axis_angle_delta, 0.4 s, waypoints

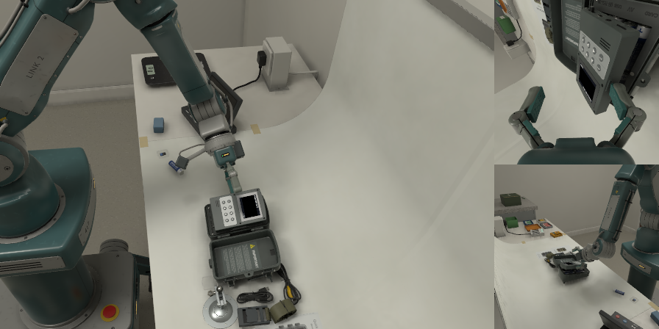R 459 -22 104, 23 -77 -60, 3 62 -78, 70. Base. Camera 348 -557 742, 16 69 -71, 98 -17 6

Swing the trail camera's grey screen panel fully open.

position: -0.2 -1.5 1.0; rotation: 0.99 0.00 0.15 11.9; gripper: 7.0
base: 0.0 0.0 0.0
